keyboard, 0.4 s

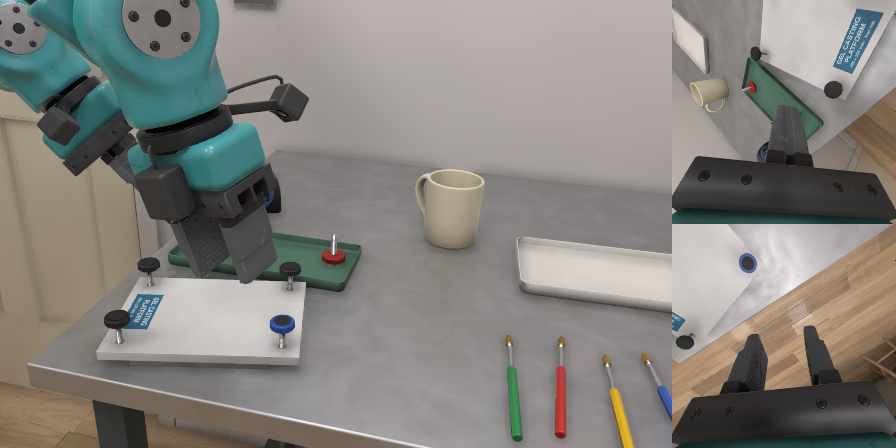R -77 235 448, 27 96 1, 80 -22 -55, 42. L -202 248 653, 64 77 -2, -77 64 0, 0. Camera 396, 1 41 91, 100 -3 0

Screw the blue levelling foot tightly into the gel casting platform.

R> a1 s3 l1
